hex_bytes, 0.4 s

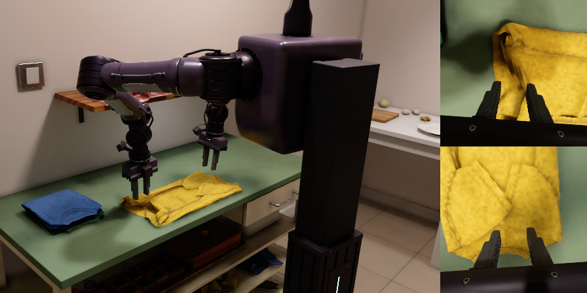R -15 630 1585, -11 99 -4, -73 -5 68, 36. L -237 646 1346, 0 100 9, 68 -7 73, 34. Base. Camera 1492, 1 33 94, 100 -4 0

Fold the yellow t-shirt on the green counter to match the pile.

800800800800800800AD47E77F48D08657FA81BB08800800800
